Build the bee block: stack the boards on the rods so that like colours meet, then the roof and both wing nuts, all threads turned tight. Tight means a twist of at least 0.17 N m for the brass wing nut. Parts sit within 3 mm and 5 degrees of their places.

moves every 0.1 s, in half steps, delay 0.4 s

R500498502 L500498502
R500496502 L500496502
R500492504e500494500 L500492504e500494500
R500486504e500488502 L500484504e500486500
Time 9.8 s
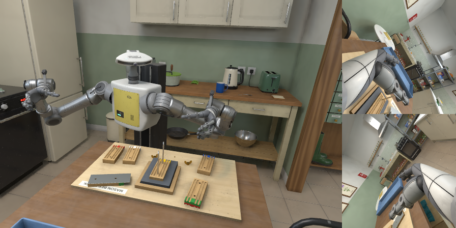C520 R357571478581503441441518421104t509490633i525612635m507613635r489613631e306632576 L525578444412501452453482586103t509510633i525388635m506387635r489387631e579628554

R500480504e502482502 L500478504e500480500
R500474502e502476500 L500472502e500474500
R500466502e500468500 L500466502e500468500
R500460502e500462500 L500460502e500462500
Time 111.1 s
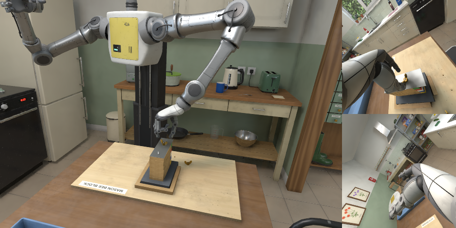C520 R357471478581503441441518421104t509490633i525612635m507613635r489613631e306532576 L499595451494600497600506507026t514478634i516420636m507452580r489456572e569475481

L577550543500496502500
L567560540507494487500e509530507
L551566531512496477500e509534507
L534568521514496475500e509544507
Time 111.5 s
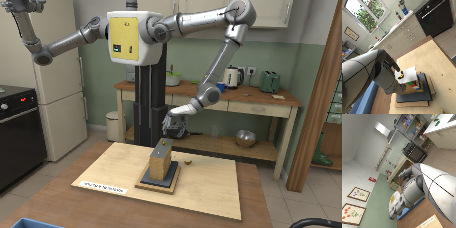C520 R357471478581503441441518421104t509490633i525612635m507613635r489613631e306532576 L510598456478597489597523509027t514480634i516419636m507452580r489456572e572476486

L521568514512496477500
L507560507510498481500
L500544502505500486500
L500526502
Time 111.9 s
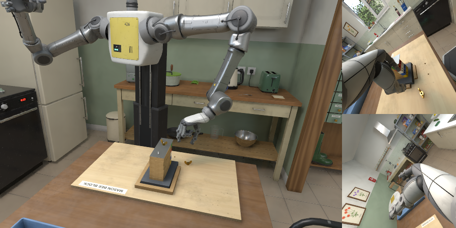C520 R358471478581503441441518421104t509490633i525612635m507613635r489613631e306532576 L524612464488599494598513513028t514480634i516419636m507452580r489456572e574484488

L500512504
L500502502500500500500
hold
hold
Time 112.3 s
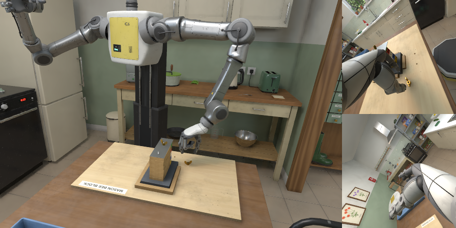C520 R358471478581503441441518421104t509490633i525612635m507613635r489613631e306532576 L526623465499600500599501515028t514480634i516419636m507452580r490456572e575492488

hold
L500498504
hold
hold
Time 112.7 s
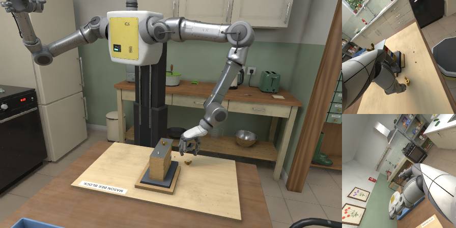C520 R358471478581503441441518421104t509490633i525612635m507613635r489613631e306532576 L527625465500600500599500515028t514480634i516419636m507452580r490456572e575494488

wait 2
L498500502
L498504502
L500508504
L500518504
L500528504
L500534502
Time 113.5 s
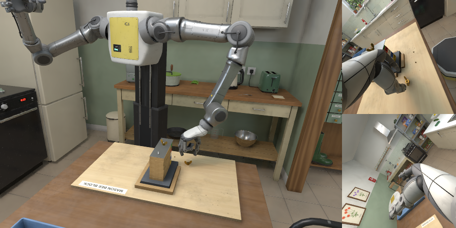C520 R358471478581503441441518421104t509490633i525612635m507613635r489613631e306532576 L526625465500600500599500515028t514480634i516419636m507452580r489456572e575494488

L498534502
L500524502
L500512502
hold
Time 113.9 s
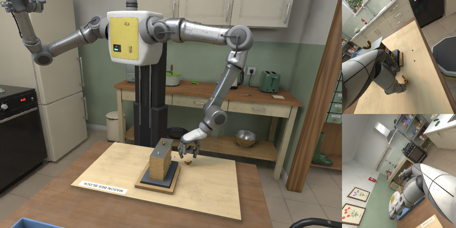C520 R358471478581503441441518421104t509490633i525612635m507613635r489613631e306532576 L526630465500600500599500515028t514480634i516419636m507452580r489456572e575498488

hold
hold
Lt501494500i500505500
Lt501492500i500507500
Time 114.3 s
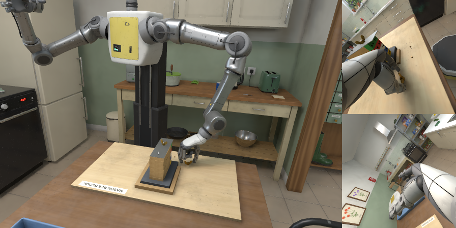C520 R358471478581503441441518421104t509490633i525612635m507613635r489613631e306532576 L526635465500600500599500515028t514480634i516419636m507452580r489456572e574504489

hold
Lt500497499i500504499
Lt501493498i501508498m500500499r500500498
Lt501488497i502513497m500500496r500500497
Lt501485496i502515496r500500497
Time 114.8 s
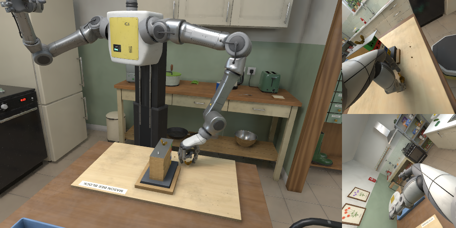C520 R358471478581503441441518421104t509490633i525612635m507613635r489613631e306532576 L526636465500600500599500515020t514474635i516424636m507453580r489456572e574504489

Lt501486497m500500497r500500497
Lt501486497m500500497r500500497
Lt501486497m500500497r500500497
Lt501486497m500500497r500500497
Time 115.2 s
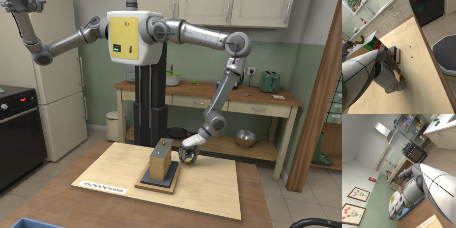C520 R358471478581503441441518421104t509490633i525612635m507613635r489613631e306532576 L526635465500600500599500515018t515473634i517426635m507452578r490456569e574504489

Lt501485497i501513497m500500497r500500497
Lt501485497m500500497r500499497
Lt501485497m500500497r500499497
Lt501486497m500500497e505508510
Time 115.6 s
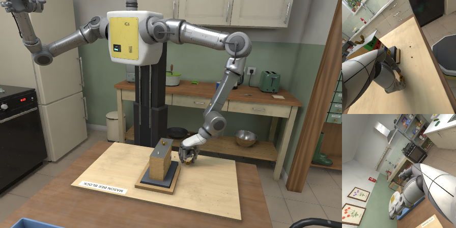C520 R358471478581503441441518421104t509490633i525612635m507613635r489613631e306532576 L526636465500600500599500515017t515473634i517426635m507452574r490456566e574504489

Lt501486497m500499497r500499498e508512519
Lt501486497e510514523
L500490504t501486497r499499499
L500480504t501486497r499499499
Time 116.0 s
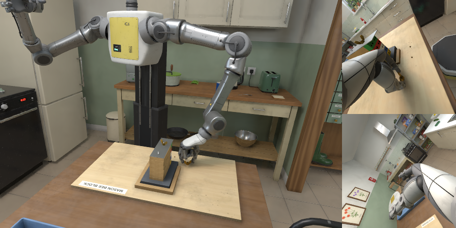C520 R358471478581503441441518421104t509490633i525612635m507613635r489613631e306532576 L526635465500600500599500515017t515473634i516426635m507452570r490455562e574505490

L498460500t501486497e506468503
L500440502t501486497e508448503
L500422504500494500500t500486497
L500410504500488500500t500486497
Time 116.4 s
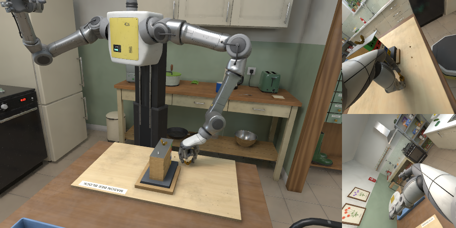C520 R358470478581503441441518421104t509490633i525612635m507613635r489613631e306532576 L526634465500600500599500515018t515473634i516426635m507451568r489454561e576504493

L498412502500480502500t500486497
L492426499500472502500t500486497
L487440493500462500500t500486496
L481450484500450500500t500486496
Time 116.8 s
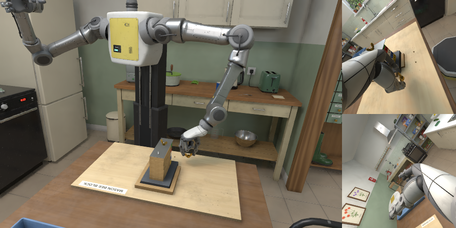C520 R358471478581503441441518421104t509490633i525612635m507613635r489613631e306532576 L526623465500600500599500517018t515473634i516426635m507451568r489454560e578495494

L476462474500442500500t500486497i502514497
L469472465498440500500t500486497
L461480460498442500500t500486497
L456484456498442500500t500486496
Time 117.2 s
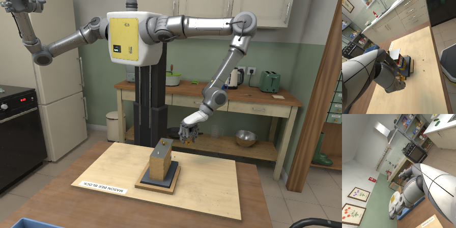C520 R357471478581503441441518421104t509490633i525612635m507613635r489613631e306532576 L524605463500600501591500541018t515473634i516426635m507451568r489454560e586488514

L452484454498440500500t500486496
L452484456498440500500t500486496
L454486456498442500500t500486497
L454486456500442498500t500486497
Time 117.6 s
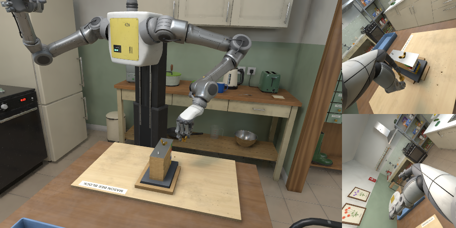C520 R358470478581503441441518421104t509490633i525612635m507613635r489613631e306532576 L518600457500600501569500573018t515473634i516426635m507451568r489454560e586512535

L454484456500442498500t500486497
L452484456500442500500t500486497
L454488458500444500500t500486497
L457492460500446498500t500486497
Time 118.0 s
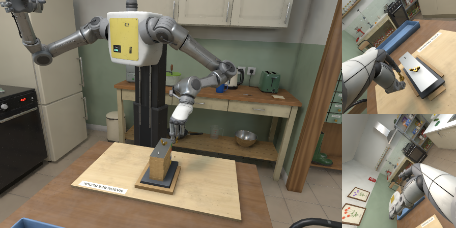C520 R357471478581503441441518421104t509490633i525612635m507613635r489613631e306532576 L508597445500600500525500597018t515473634i516426635m507451568r489454560e568550537

L463498467500452498500t500486497
L470502475498462498500t500486496
L479504484498474498500t500486496
L489506493500484498500t499486496
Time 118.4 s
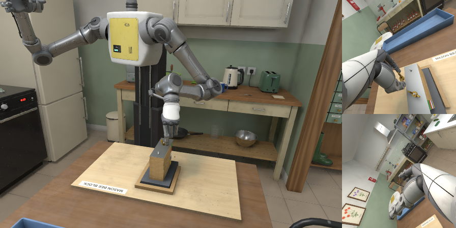C520 R357471478581503441441518421104t509490633i525612635m507613635r489613631e306532576 L498594435499600501481499598018t515473634i516426635m507451568r489454560e548568523

L496506500t499486497
L500502502500498500500t499486497
Lt499486497
Lt499486497
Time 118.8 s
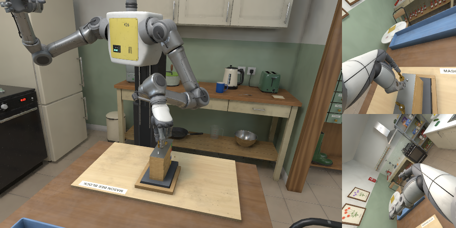C520 R357471478581503441441518421104t509490633i525612635m507613635r489613631e306532576 L493595430500600500458500591018t515473634i516426635m507451568r489454560e537574517

Lt499486497
Lt499486497
Lt499486496
Lt499486496
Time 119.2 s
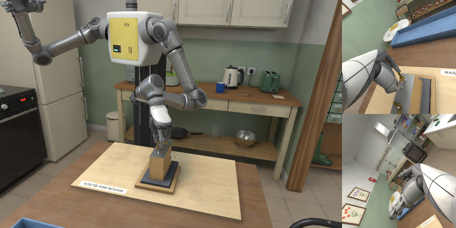C520 R357471478581503441441518421104t509490633i525612635m507613635r489613631e306532576 L493596430500600500455500589018t515473634i516426635m507451568r489454560e535575517

Lt499486496
Lt499486497
Lt499486497i502514496
Lt499486497
Lt499486497
L502500500t499485497
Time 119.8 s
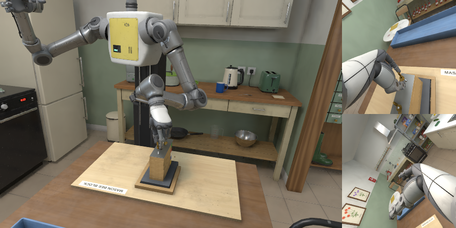C520 R357471478581503441441518421104t509490633i525612635m507613635r489613631e306532576 L493596430500600500455500589018t515473634i516426635m507451568r489454560e535575517

Lt499485497i502513497
Lt499485496
Lt499485496
Lt499485497
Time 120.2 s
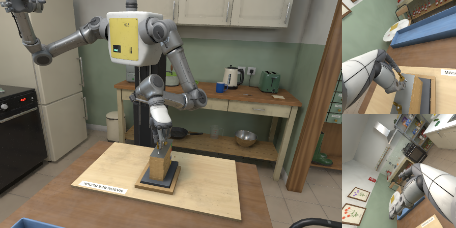C520 R357471478581503441441518421104t509490633i525612635m507613635r489613631e306532576 L493596430500600500455500589018t515474634i516427635m507451568r489454560e535575516

Lt499486497
L500500502t499486497
L500502502502500498500t499486496
L500504500504500496500t499486496
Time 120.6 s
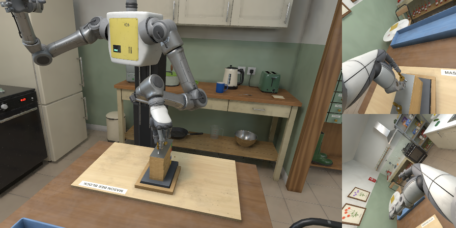C520 R357471478581503441441518421104t509490633i525612635m507613635r489613631e306532576 L493596430500600500455500589018t515473634i517426635m507451568r489454560e535575516

L498506500504500496500t499486496
L498510502504500498500t499486497
L500512502t499486497
L502510502t499486497
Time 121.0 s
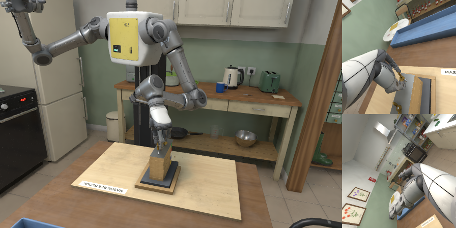C520 R357471478581503441441518421104t509490633i525612635m507613635r489613631e306532576 L493597430501600501455499589018t515473634i517426635m507451568r489454560e535575516

L502508504t499486497
Lt499486497
Lt499486497
Lt499486497
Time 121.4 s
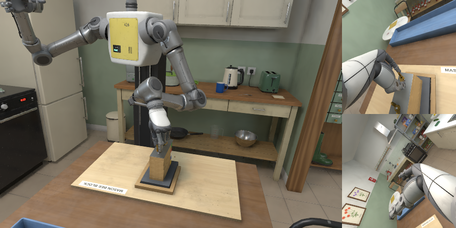C520 R357471478581503441441518421104t509490633i525612635m507613635r489613631e306532576 L492599430503600504455498589018t515473634i517426635m507451568r489454560e534575515

Lt499486497
Lt499486497
L500500502t499486497
L500504502t499486497
L502506502t499486497
L502504502t499486496
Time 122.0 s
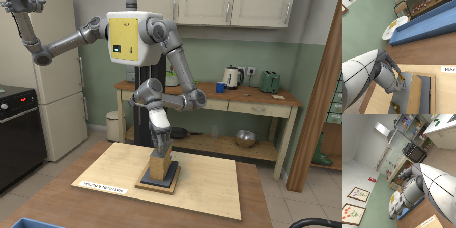C520 R357471478581503441441518421104t509490633i525612635m507613635r489613631e306532576 L492600430502600504455498589018t515473634i517426635m507451568r489454560e534575516

L500502502t499486496
Lt499485496
Lt499485497
Lt499486497
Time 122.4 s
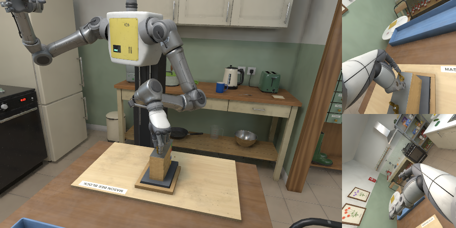C520 R357471478581503441441518421104t509490633i525612635m507613635r489613631e306532576 L493601430503600504455498589018t515473634i517426635m507451568r489454560e534576516

Lt499489498i501510498
Lt500496499i501504499
Lt500500499i500499500
Lt500501500
Li500499500
Lt500501500
Lt499503500i500497500
Li500497500
Lm500500501r500500501
Lm500501506r500502505
L504498502m500502508r501503507
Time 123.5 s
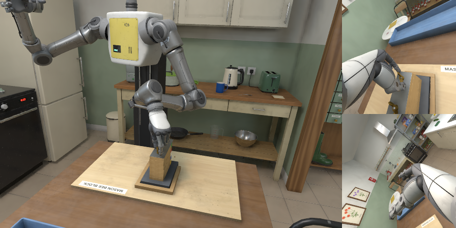C520 R357471478581503441441518421104t509490633i525612635m507613635r489613631e306532576 L492601430502600504455498589023t514476634i517423635m507451568r489454560e534576516

L513498509496500502500m500502508r501503507
L521496518492500505500m499500506r500501506
L518498526m499500504r500500504
L511500529e512492527
L500502526m500500502r500500502
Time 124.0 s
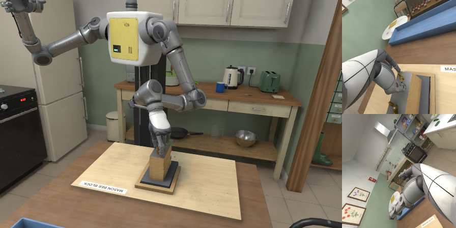C520 R357471478581503441441518421104t509490633i525612635m507613635r489613631e306532576 L493601430502600503455498589024t514478634i517421635m507453574r489456566e535575518

L490502517i499500500r500500501
L486502499
L484500480
L474500480
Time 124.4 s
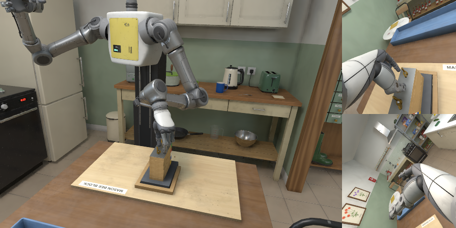C520 R357470478581503441441518421104t509490633i525612635m507613635r489613631e306532576 L496601435500600500455500589024t514478634i517421635m506453579r489457570e538574525

L465498489500502500500
L465498509
L473496528i501501500
L490498539498502502500e506502523
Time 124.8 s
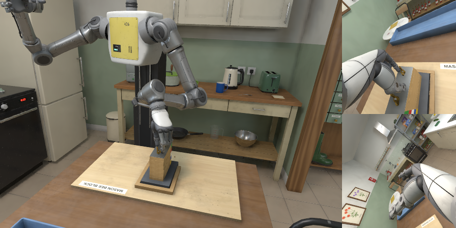C520 R357471478581503441441518421104t509490633i525612635m507613635r489613631e306532576 L493602434500600500455500589024t514478634i516420635m507453580r489457571e536575523

L512498541e521494530
L530498527500502500500i500503499
L539498508
L537500487502502500500
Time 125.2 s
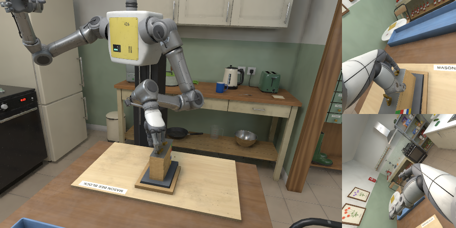C520 R357471478581503441441518421104t509490633i525612635m507613635r489613631e306532576 L486602436500600500455500590026t514478634i516418636m507453580r489457571e532577523

L527500470
L505500462i499498501
L483500466
L467498483498502500500i499498501
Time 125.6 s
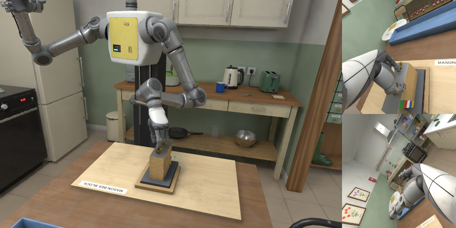C520 R357470479581503441441518421104t509490633i525612635m507613635r489613631e306532576 L492602440500600500457500590023t514478634i517423635m507453580r489457571e538575527

L462496503
L470498525500502500500e488506501
L485498539
L506498541500502500500
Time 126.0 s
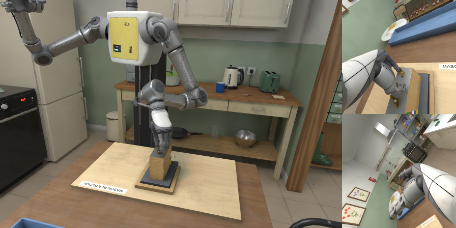C520 R357471478581503441441518421104t509490633i525612635m507613635r489613631e306532576 L491602433500600500457500590024t514478634i516421636m507453580r489457571e535576521

L525498532i500503499
L537500513i500503499
L541500494
L530500475500502500500
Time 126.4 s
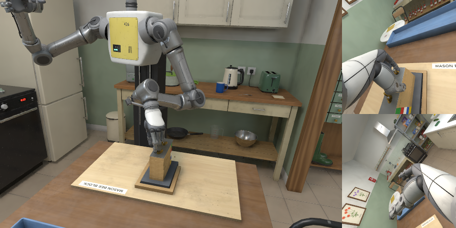C520 R357471478581503441441518421104t509490633i525612635m507613635r489613631e306532576 L486602438500600500459500591026t514478634i516418636m507453580r489457571e535576525

L513500463e507492468
L489500465i500498500e491500461
L470498475i500498500
L462498497500502500500i500498500
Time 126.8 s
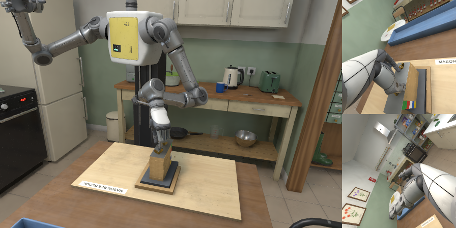C520 R357470479581503441441518421104t509490633i525612635m507613635r489613631e306532576 L493602439500600500460500591023t514478634i516423635m507453580r489457571e539574527

L464496519
L481496536
L498498542500502500500
L521500534i500503500
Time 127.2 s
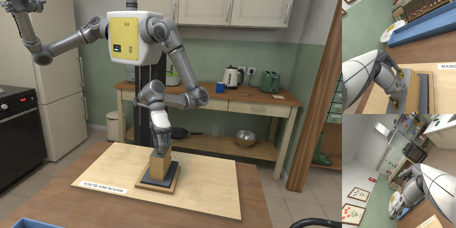C520 R357471478581503441441518421104t509490633i525612635m507613635r489613631e306532576 L490602433500600500460500592025t514478634i516420635m507453580r489457571e536575520

L534500521500502502500
L540500500e531484509
L536498479500500500500i499501501e523484488
L517500465
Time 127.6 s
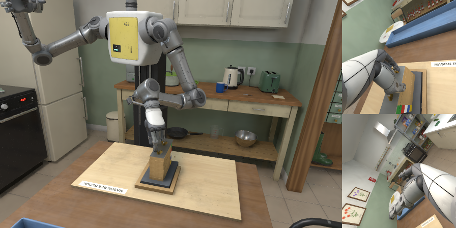C520 R357471478581503441441518421104t509490633i525612635m507613635r489613631e306532576 L487602440500600500462500592026t514478634i516418635m507453580r489457571e537575526

L495500461i499498501
L474498474i500498500
L463496489
L465498513
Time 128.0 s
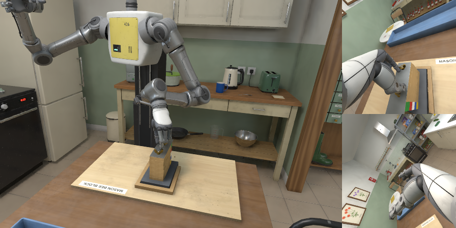C520 R357470479581503441441518421104t509490633i525612635m507613635r489613631e306532576 L494602438500600500462500593024t514478634i516423636m507453580r489457571e541572526

L473498532
L492498539
L515498539i500502499e518494528
L530498525
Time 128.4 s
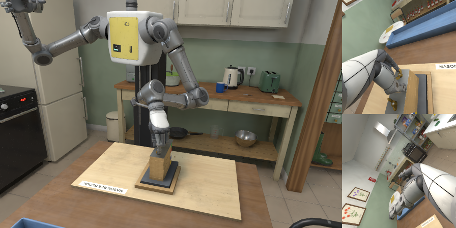C520 R357471478581503441441518421104t509490633i525612635m507613635r489613631e306532576 L489602433500600500462500593025t514478634i516419636m507453580r489457571e536575521

L542500506i500502499
L537500485
L523500470
L499500464
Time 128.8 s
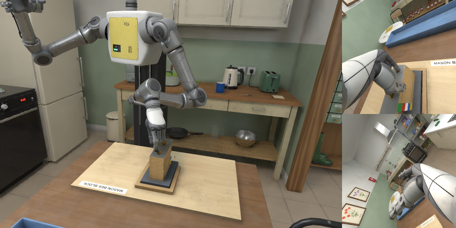C520 R357471478581503441441518421104t509490633i525612635m507613635r489613631e306532576 L488602440500600500462500593025t514478634i516419636m507453580r489457571e537575526

L481498466i499498501
L471498483i499497501
L474498500
L496498504
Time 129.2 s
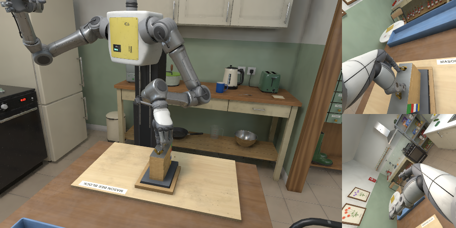C520 R357471478581503441441518421104t509490633i525612635m507613635r489613631e306532576 L494602436500600500462500593024t514478634i517423635m507453580r489457571e540573524

L518498504i501501500e516492499
L518498504i501502500
L508498501
hold
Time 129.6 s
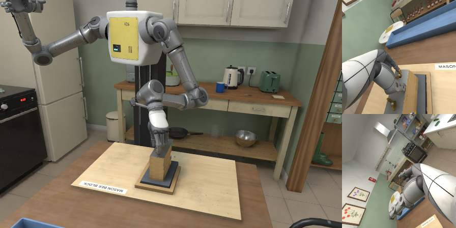C520 R357471478581503441441518421104t509490633i525612635m507613635r489613631e306532576 L489602433500600500462500593026t514478634i515418636m507453580r489457571e537574521

hold
L500502500t500499500i500503500
L502504498t501495500i500506500
L502502496t501492500i500509500
